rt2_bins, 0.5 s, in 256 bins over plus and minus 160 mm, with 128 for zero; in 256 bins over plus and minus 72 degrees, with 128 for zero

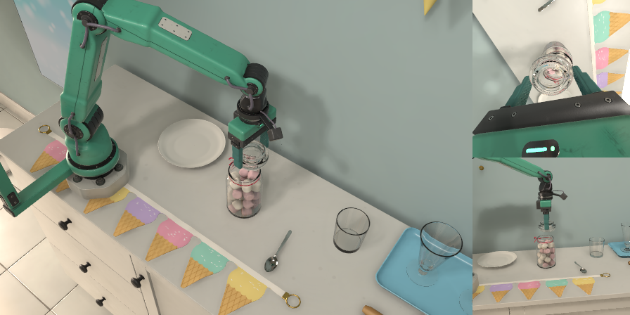R 396 180 207, 0 0 -100, -11 -99 0, 80. Camera 854 -459 1066, -41 52 -74, 79 62 0

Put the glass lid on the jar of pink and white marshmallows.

0 127 123 128 128 128 125 93
